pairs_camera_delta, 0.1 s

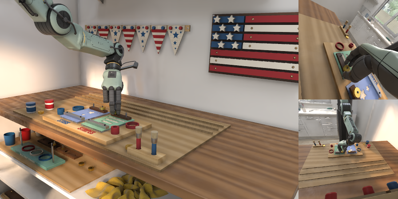R -139 39 1121, -2 98 21, 1 21 -98, 27, tips 19 33 149, 31 78 150, 9 80 150, -14 52 68. Base. Camera 380, 2 -97 -24

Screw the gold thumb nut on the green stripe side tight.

position x=+0 y=+0 z=+0 rotation rx=+0.4 ry=-1.8 rz=-0.8 grip=+1 thumb thumb_x=+0 thumb_y=-1 thumb_z=+0 index index_x=+0 index_y=+2 index_z=+0 middle middle_x=+0 middle_y=+0 middle_z=+0 ring ring_x=+0 ring_y=-2 ring_z=+6 | base forward=+0 left=+0 turn_left=+0.0
